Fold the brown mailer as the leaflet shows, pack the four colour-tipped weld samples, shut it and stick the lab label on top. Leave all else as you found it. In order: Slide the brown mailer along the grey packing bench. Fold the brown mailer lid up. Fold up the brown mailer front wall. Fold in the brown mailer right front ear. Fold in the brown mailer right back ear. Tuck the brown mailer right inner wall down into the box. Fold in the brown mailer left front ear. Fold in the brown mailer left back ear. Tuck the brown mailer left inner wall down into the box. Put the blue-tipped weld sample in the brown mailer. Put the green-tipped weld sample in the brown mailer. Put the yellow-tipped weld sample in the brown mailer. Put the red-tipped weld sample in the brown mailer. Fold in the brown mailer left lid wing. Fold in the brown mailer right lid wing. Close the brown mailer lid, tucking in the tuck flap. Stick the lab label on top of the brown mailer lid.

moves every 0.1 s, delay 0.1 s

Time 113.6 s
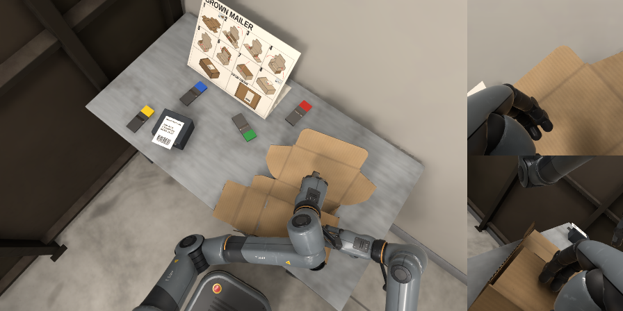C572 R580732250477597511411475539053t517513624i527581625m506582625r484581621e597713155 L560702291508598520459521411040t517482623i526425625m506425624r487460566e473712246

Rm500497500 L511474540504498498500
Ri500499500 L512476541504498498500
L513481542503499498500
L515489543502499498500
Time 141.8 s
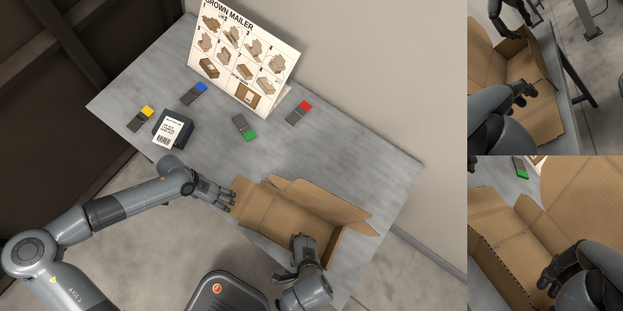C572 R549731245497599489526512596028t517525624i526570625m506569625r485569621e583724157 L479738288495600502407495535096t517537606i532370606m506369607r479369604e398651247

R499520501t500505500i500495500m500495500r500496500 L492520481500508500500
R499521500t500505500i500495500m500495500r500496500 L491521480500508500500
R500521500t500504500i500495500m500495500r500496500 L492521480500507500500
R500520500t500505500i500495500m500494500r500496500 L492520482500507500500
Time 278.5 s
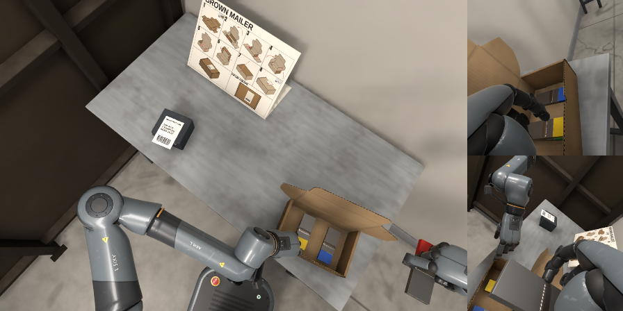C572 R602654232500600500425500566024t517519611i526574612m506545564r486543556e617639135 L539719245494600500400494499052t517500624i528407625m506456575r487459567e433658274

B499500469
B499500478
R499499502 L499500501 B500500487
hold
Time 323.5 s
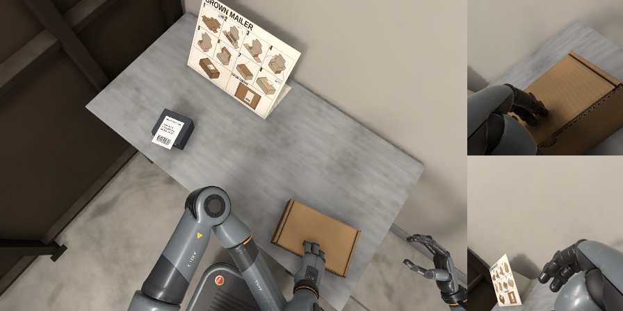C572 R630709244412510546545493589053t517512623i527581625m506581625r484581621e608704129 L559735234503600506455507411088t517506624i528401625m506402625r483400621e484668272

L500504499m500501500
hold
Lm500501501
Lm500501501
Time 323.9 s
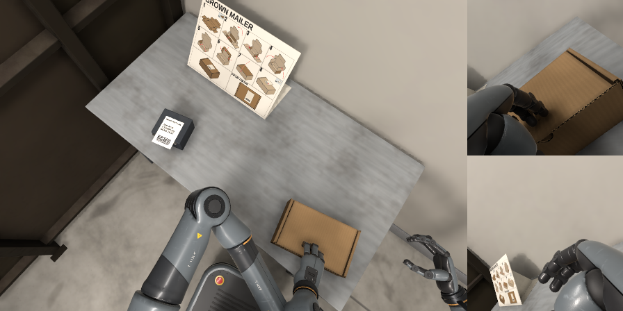C572 R630709244412510546545493589053t517512623i527581625m506581625r484581621e608704129 L559736233503600506455506411089t517506624i528401625m506402624r483400621e485668272

hold
Lm500500501
hold
L500501500
L500492501499500500500
L500482501m500499500
L500475501e498486502
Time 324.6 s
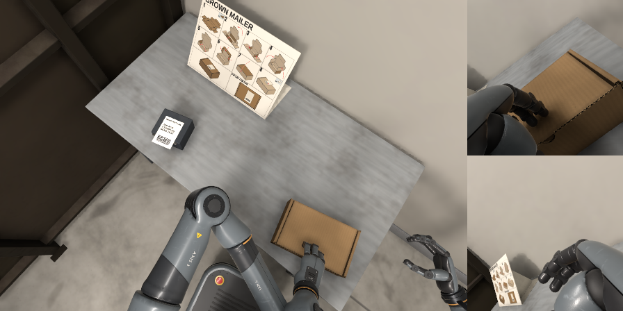C572 R631709244412510546545493589053t517512623i527581625m506581625r484581621e608704129 L559732233503600505455506411089t517506624i528401625m506401625r483400621e484667273

L500473500
L500473500
L500476500
L500486500
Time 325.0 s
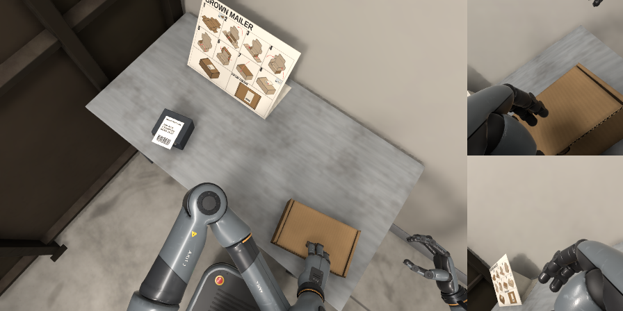C572 R630709244412510546545493589053t517512623i527581625m506581625r484581621e608704129 L559721233503600505455506411089t517506624i528401625m506400625r483400621e483662274

L500495500
hold
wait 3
L499500500
L498500499
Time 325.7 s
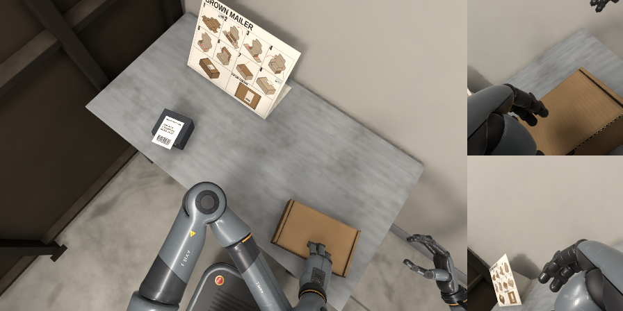C572 R630709244412510546545493589053t517512623i527581625m506581625r484581621e608704129 L559720233503600505455506411089t517506624i528401625m506400625r483400621e483661274

hold
hold
hold
L500489519498504500500t500496499i499506500m500505499r501506500
L499480539497508498500t500490500i499512500m500510500r501511500
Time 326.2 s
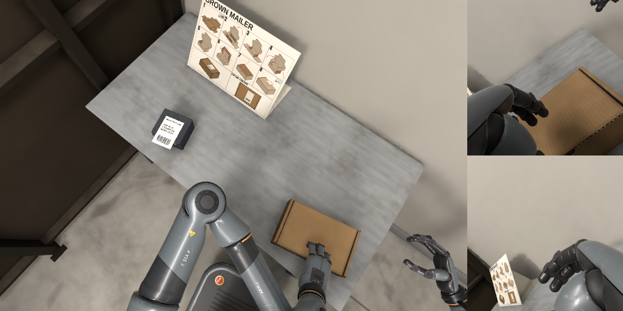C572 R630709244412510546545493589053t517512623i527581625m506581625r484581621e608704129 L558719233503600504454505411089t517506624i528401625m506400625r483400621e480661275

L494483550497509496500t500490500i499512500m500512500r501512500e444487513
L489491551498509494500t500489500i499512500m500512500r501512500
L487499550499509492500t500490500i499512500m500512500r501512500
L486506549500508491500t500490500i499512500m500512500r501512500
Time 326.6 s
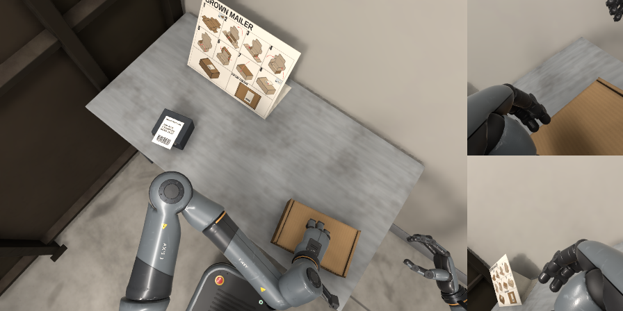C572 R630709244412510546545493589053t517512623i527581625m506581625r484581621e608703129 L556713254510600500443505418061t517493624i527417625m506415625r484416621e455658279

L484511549501506489500t500491500i499512500m500512500r501512500
L481515548502505488500t500491500i500505500m500512500r501511500
L479518545503504488500t500491500i500505500m500505500r500505500
L478520544503503488500t500501500i500502500r500503500
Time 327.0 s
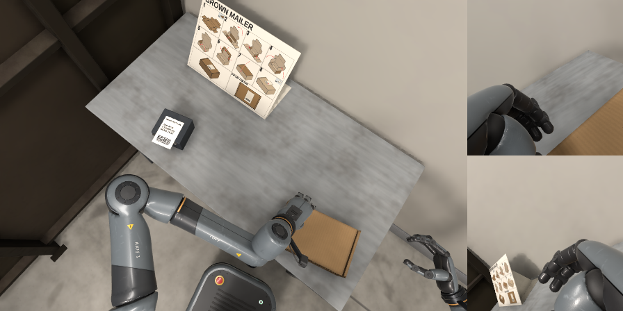C572 R630709244412510546545493589053t517512623i527581625m506581625r484581621e608703129 L550718275525597500437516424036t517481624i526429625m506430625r485430621e432663275

L476521542504502488500t500491498i499509499m500504499e462513483
L474521540505501488500t500497500i500502500m500502500
L470521538506500489500t500497500i500501500m500501500
L467520536506499489500t501485496i499507498m500504499
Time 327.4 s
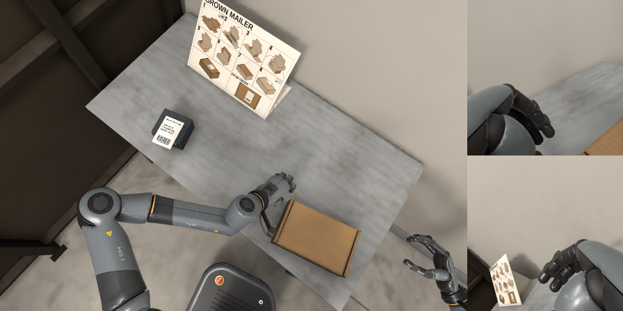C572 R630709244412510546545493589053t517512623i527581625m506581625r484581621e608704129 L540726293542591505439532427026t517476623i525434624m506433624r486432621e416670267

L463517532506497490500t500498500i500499500m500500501
L460514529506496491500m500499501
L457510525507496493500m500498500
L454507522507495495500e474526464
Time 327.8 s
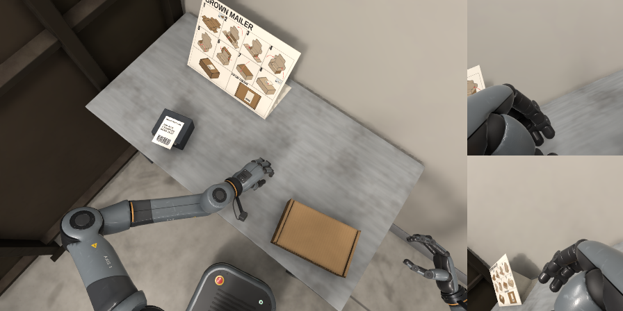C572 R630709244412510546545493589053t517512623i527581625m506581625r484581621e608704129 L525733307553584515447546429023t517472623i525434624m506433625r486432621e404681255

L452503519506494496500e476523462
L452499517506493497500
L451496514506493498500
L450494512505493500500
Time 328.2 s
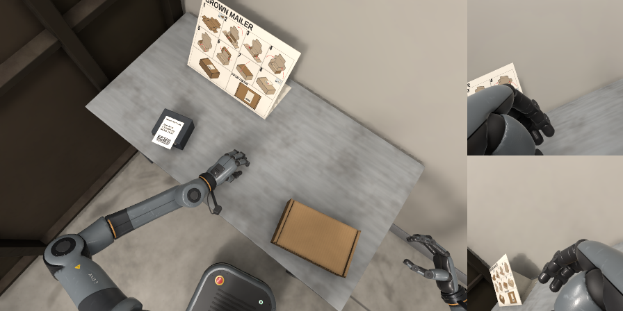C572 R630709244412510546545493589053t517512623i527581625m506581625r484581621e608704129 L504734315554579527455555430024t517474624i525433624m506433624r486432621e394691237

L449492511505492501500
L450489509505492501500
L450489507504493502500
L450488506504493502500
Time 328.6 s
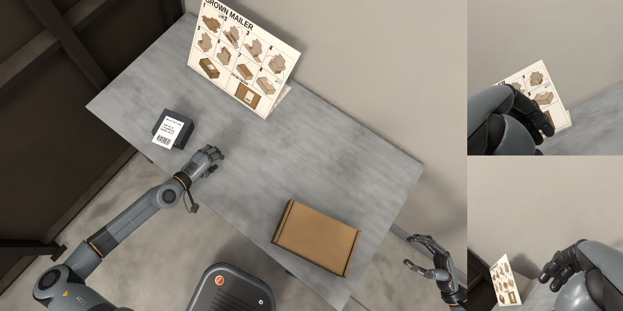C572 R630709244412510546545493589053t517512623i527581625m506581625r484581621e608704129 L482731320549578538461559430024t517474624i525433624m506433624r486432621e388696220

L451487506504493503500
L450486505504493503500
L451485504504494504500e496500474
L452486503503494504500e496497477
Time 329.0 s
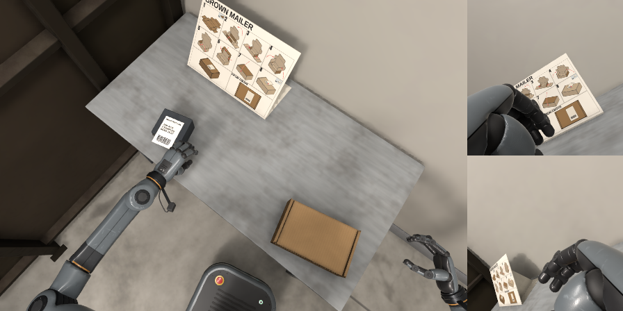C572 R630709244412510546545493589053t517512623i527581625m506581625r484581621e608704129 L460725323542578547464561430024t517474624i525433624m506433624r486432621e386696208

L452485502502494505500e496494480
L451485502502494505500e497494481
L451485502503494505500
L456486501503494505500
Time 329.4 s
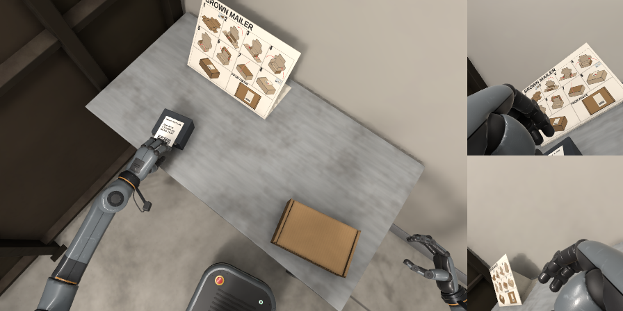C572 R630709244412510546545493589053t517512623i527581625m506581625r484581621e608704129 L439719324532579553466562429024t517474624i525433624m506433624r486432621e385694199

L473491501
L491497501
L499500501
hold
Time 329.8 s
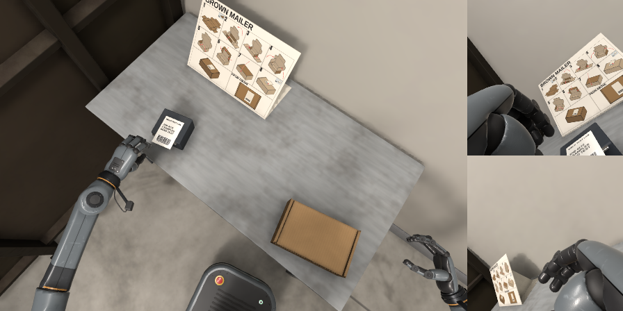C572 R630709244412510546545493589053t517512623i527581625m506581625r484581621e608704129 L429715325527579556467562429024t517474624i525433624m506433624r486432621e384693197

L500502500501499500500
L499510500507499497500
L500518500513500494500
L503524501516500492500
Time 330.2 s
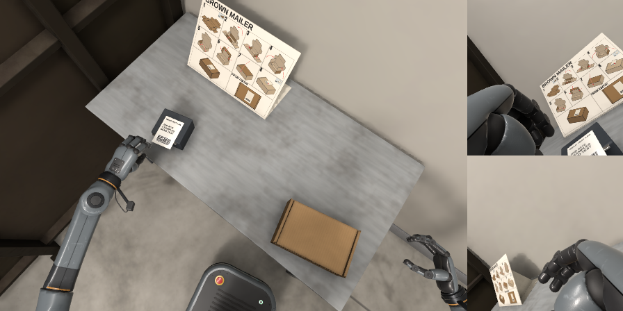C572 R630709244412510546545493589053t517512623i527581625m506581625r484581621e608704129 L429718325529574561469568433024t517474624i525433624m506433624r486432621e394709194

L504525502517500492500
L505525503517500493500
L504525504517500493500
L505526508516500493500
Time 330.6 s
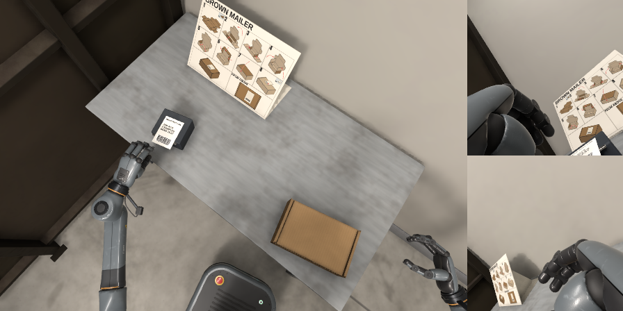C572 R630709244412510546545493589053t517512623i527581625m506581625r484581621e608704129 L431727326536552578478586453024t517474624i525433624m506433624r486432621e425732196

L507526513515500493500
L508523517513500494500
L509518518510500496500
L508511517506500498500
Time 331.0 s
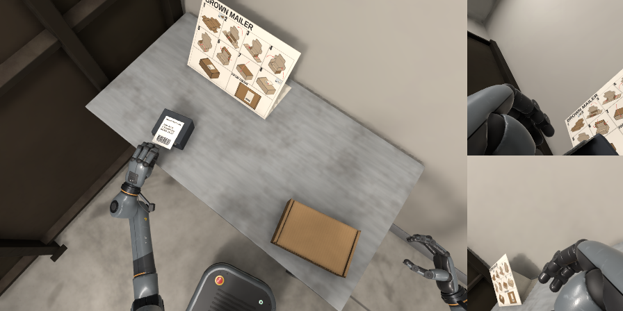C572 R630709244412510546545493589053t517512623i527581625m506581625r484581621e608704129 L434736333541529587488596473024t517474624i525433624m506433624r486432621e439736208

L507505515502500499500
L506501514
L505500512
L503500507
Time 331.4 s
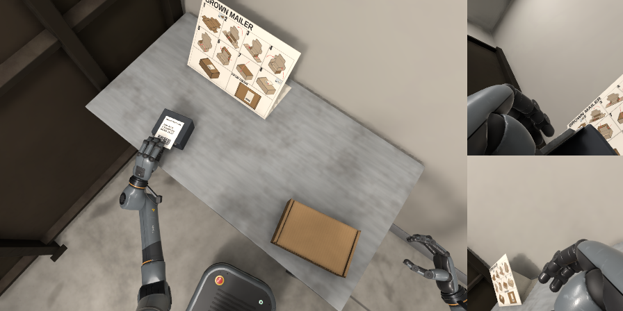C572 R630709244412510546545493589053t517512623i527581625m506581625r484581621e608704129 L437738339541525588489597477024t517474624i525433624m506433624r486432621e440735214

L501500503
hold
hold
hold
hold
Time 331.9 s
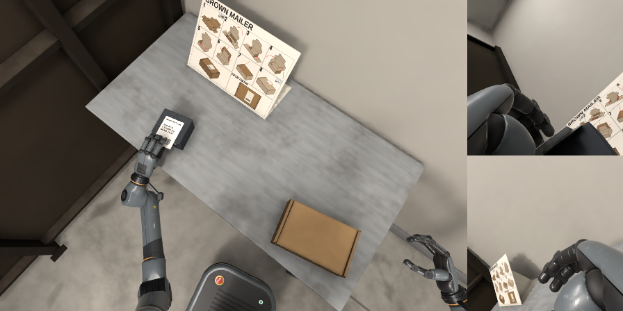C572 R630709244412510546545493589053t517512623i527581625m506581625r484581621e608704129 L437738340541526587489597477024t517474624i525433624m506433624r486432621e440735215

Lt500494500i500504500m500504500r500505500
hold
Li500504500m500504500r500505500
Lt500495500i500505500m500504500r500505500
Lm500504500r500505500
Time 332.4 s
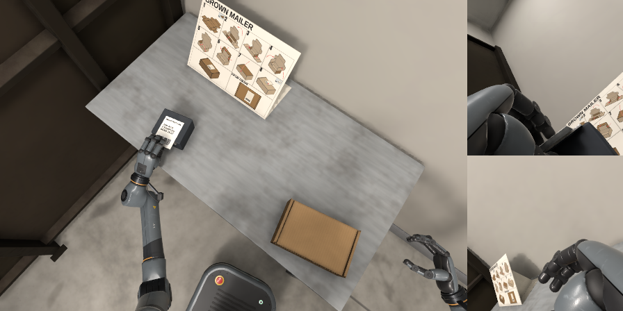C572 R630709244412510546545493589053t517512623i527581625m506581625r484581621e608704129 L437738340541526587489597477013t517467624i525438625m506438624r486438621e440735215

Lt500496500i500505500m500504500r500505500
Lt500495500i500505500m500504500r500505500
Lt500495500i500505500m500504500r500505500
Lt500495500i500500499m500505500r501506500
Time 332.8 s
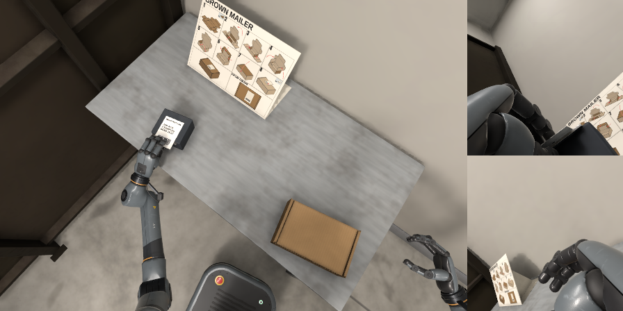C572 R630709244412510546545493589053t517512623i527581625m506581625r484581621e608704129 L437738340541526587489597477003t517462624i524443625m506442625r487444621e440735215

Lt500496500i500499500m500505500r500501500
Lt500498499i500503499m500500499r500502499
Lt501492496i499507498m500501498r500504498
Lt501486494i499511497m500504498
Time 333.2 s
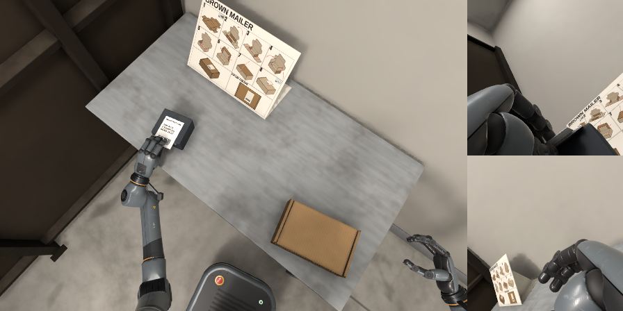C572 R630709244412510546545493589053t517512623i527581625m506581625r484581621e608704129 L437738340541526588489597477000t517459623i524444624m506443624r487445622e440735215

Lt502484493i499511496m500505497
Lt502485494m500505498
hold
hold
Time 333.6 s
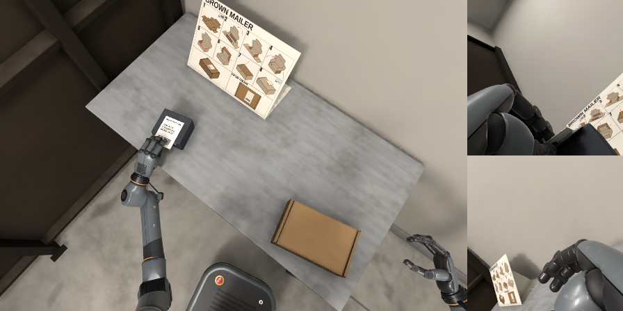C572 R630709244412510546545493589053t517512623i527581625m506581625r484581621e608704129 L438738340541526588489597477000t517458623i524445624m506445624r487446621e440735215

Rt500505500i500495500m500495500r500495500 L499496498
L498491496
Rt500505500i500495500m500495500r500495500 L497485493
Rt500504500i500495500m500495500r500495500 L496479491e500502490
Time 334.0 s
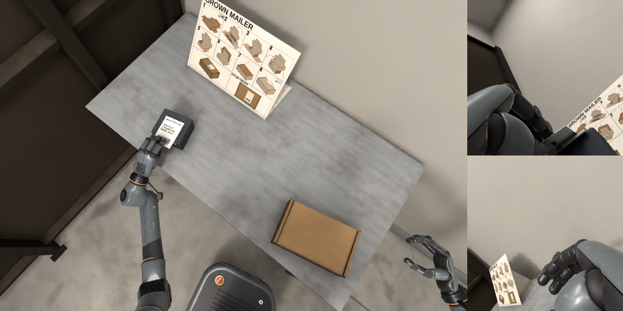C572 R630709244412510546545493589043t517517624i526576625m506576625r485577621e608704129 L437735339541526587489597477000t517457622i524446624m506445624r487448620e440735212

Rt500504500i499495500m500495500r500496500 L496473491e499502489
Rt500504500i499495500m500495500r500495500 L496470491e494501488
Rt500504500i499494500m500495500r500496500 L495466490e490499487
Rt500504500i499494500m500495500r500496500 L498463491
